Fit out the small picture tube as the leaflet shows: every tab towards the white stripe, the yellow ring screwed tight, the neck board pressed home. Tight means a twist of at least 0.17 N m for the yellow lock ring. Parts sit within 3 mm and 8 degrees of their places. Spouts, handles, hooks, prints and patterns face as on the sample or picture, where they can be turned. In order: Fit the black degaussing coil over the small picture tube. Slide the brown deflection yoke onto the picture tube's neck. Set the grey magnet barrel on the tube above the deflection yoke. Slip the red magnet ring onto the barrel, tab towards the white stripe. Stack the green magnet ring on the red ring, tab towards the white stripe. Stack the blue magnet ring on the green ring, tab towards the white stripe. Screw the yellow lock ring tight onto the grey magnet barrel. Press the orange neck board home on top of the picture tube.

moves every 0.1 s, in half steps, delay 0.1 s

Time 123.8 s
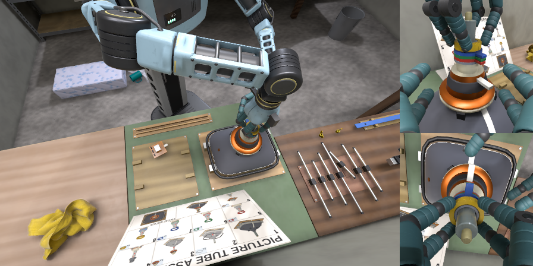C564 R534622318500600500592500539026t519479630i519521630m481521631r481480631e459558333 L540634333462507408407500538086t519552631i519449631m481449631r481551631e562628461

Rt499492500i500508500m500508500r500491500
Rt499495500i500504500m500505500r500494500
R498500502500494500500r500498500
R498500502500458500500t500500501
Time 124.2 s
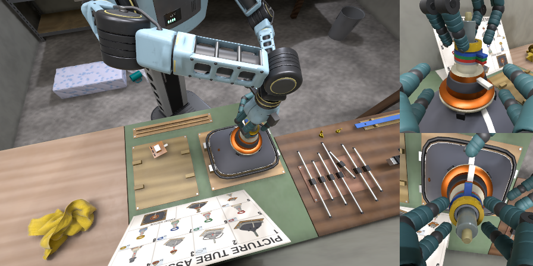C564 R534622318500600500592500539041t518472630i519529630m481528631r481472631e458558333 L540634333462507408407500538086t519552631i519449631m481449631r481551631e562628461

R498500502500416500500i500499501e504508499
R498498500500380500500
R498500500500364500500
R498500502500358500500
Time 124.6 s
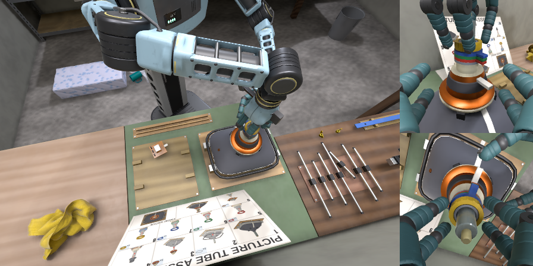C564 R534622318500600500574500567041t518471631i519528631m481528631r481472631e458559333 L540634333462507408407500538086t519552631i519449631m481449631r481551631e562628461

R498500502500356500500 L498498500
R498498502500354500500 L492498489
R498498502500354500500 L487500478
R498500502500354500500 L481500462
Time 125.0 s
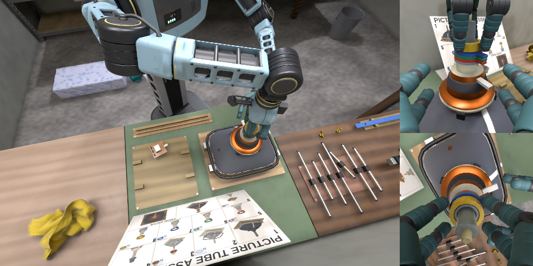C564 R534622318500600500507500600040t518471631i519528631m481528631r481472631e458561332 L540634333462507408407500538086t519552631i519449631m481449631r481551631e562628461

R496500501500356500500 L477500453
R498500500500356498500e502508498 L475500451
R496500503500356500500 L478502455
R498498502500354498500 L481502462
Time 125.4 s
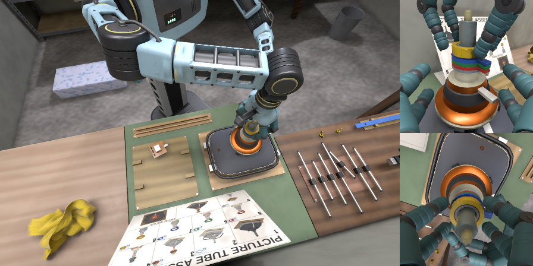C564 R534622318500600500435500576040t518471631i519528631m481528631r481472631e458563331 L537634326462507408407500538086t519552631i519449631m481449631r481551631e560628454

R498498502500354500500 L486502470
R498498502500354500500 L489500479
R498498502500356500500
R498500502500356500500
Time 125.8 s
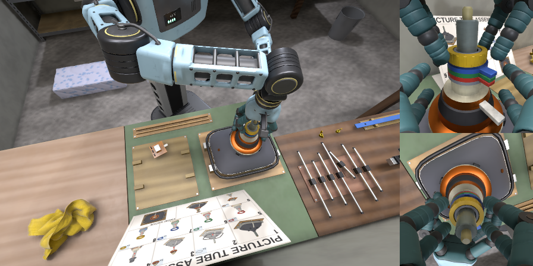C564 R534622318500600500400500508040t518471631i519528631m481528631r481472631e458564331 L535634321462507408407500538086t519552631i519449631m481449631r481551631e557628448

R498500502500354500500
R498498502500354498500
R498498502500354498500
R498498502500356500500
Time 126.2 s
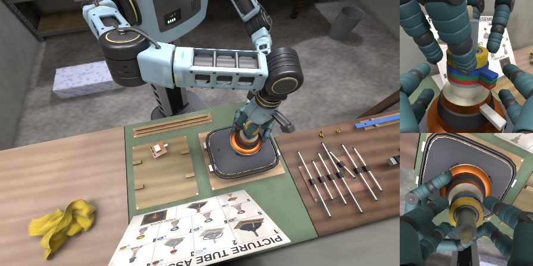C564 R534622318500600500430500429040t518471631i519528631m481528631r481472631e458567330 L534634320462507408407500538086t519552631i519449631m481449631r481551631e557628448

R498500500500356500500t500501500i500499500e504504501
R498500502500356500500t500506499i500491498m500492499r500507499
R498500502500362500500t500502500i500498500m500498501r500502501
R498498502500398500500t500507498i500489497m500490498r500510498
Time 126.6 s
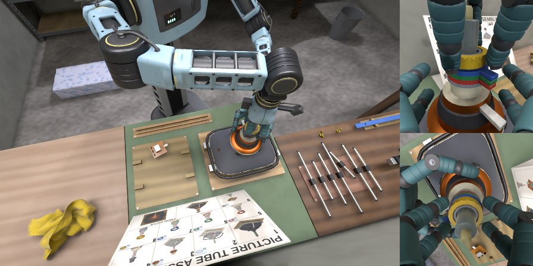C564 R534622318500600500489500401037t518473631i519526631m481527631r481473630e458567330 L534634320462507408407500538086t519552631i519449631m481449631r481551631e557628448

R498498502500440500500t500499501i500503501m500502501r500499501
R498498500500474500500t500499500
Rt500503501i500502501m500497501r500498501
Rt500505500m500496500
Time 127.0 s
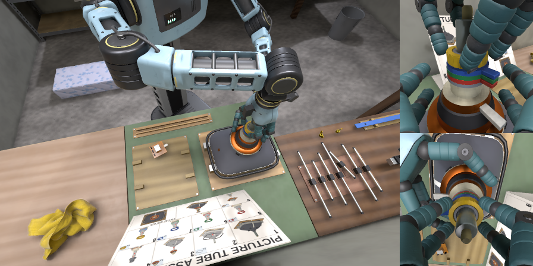C564 R534622318500600500533500406032t518475631i519524631m481524631r481476631e458568330 L534634320462507408407500538086t519552631i519449631m481449631r481551631e557628448

R498500502i500499500m500495500
Rt500503499i500494499m500495499r500506499
Rt500510496i500482494m500483494r500518494
Rt500518492i500471487m500472487r500529488
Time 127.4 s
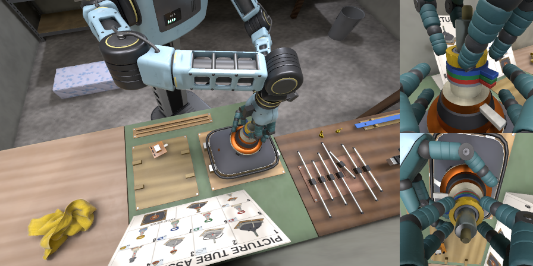C564 R534622318500600500534500406028t518479631i519523631m481521631r481476631e458568330 L534634320462507408407500538086t519552631i519449631m481449631r481551631e557628448

Rt500520491i500471486m500469484r500529486
Rm500471485r500527487
hold
Rt499517493r500526488
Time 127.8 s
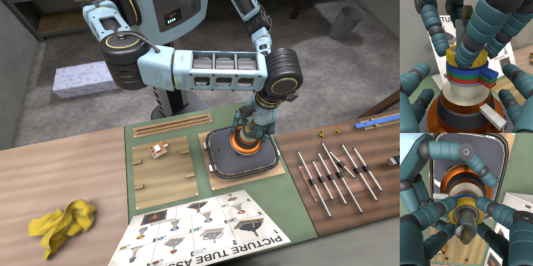C564 R534622318500600500534500406020t519482629i519519630m481518630r481481630e458568330 L534634320462507408407500538086t519552631i519449631m481449631r481551631e557628448

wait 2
R498504502
R498510502
R498512502
R498514502500506500500
R498514502500540500500
